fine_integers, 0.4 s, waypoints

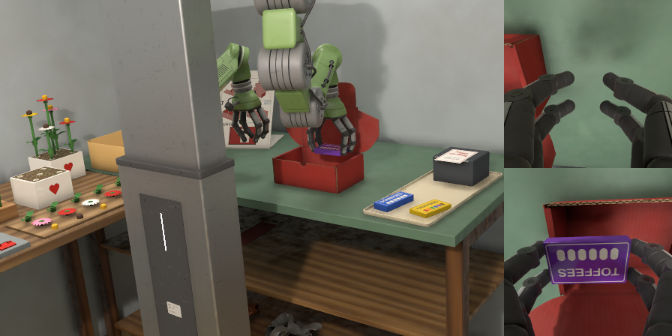R 448 -55 117, 0 -2 -100, 1 100 -2, 85, tips 19 -51 147, 18 50 147, -18 51 147, -18 -50 146. L 429 225 130, 10 -7 -99, 1 100 -7, 30, tips 18 23 147, 18 -23 147, -18 -23 147, -18 23 146. Base. Camera -1084 -1077 629, 72 63 -29, 63 -77 -9
44772,-5541,11684,214,31385,-301,8526,1861,-5101,14686,1842,5025,14662,-1842,5067,14662,-1842,-5044,14647,42920,22502,12989,116,30352,-1062,3019,1813,2333,14690,1842,-2286,14671,-1842,-2300,14666,-1842,2263,14640,0,0,0

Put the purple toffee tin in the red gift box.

45468,628,11116,124,31446,-113,7035,1861,-4196,14696,1842,3462,14641,-1842,3595,14647,-1842,-3468,14643,42957,22588,12969,120,30352,-1063,3038,1814,2331,14606,1842,-2341,14629,-1842,-2315,14626,-1842,2299,14649,-7,15,2
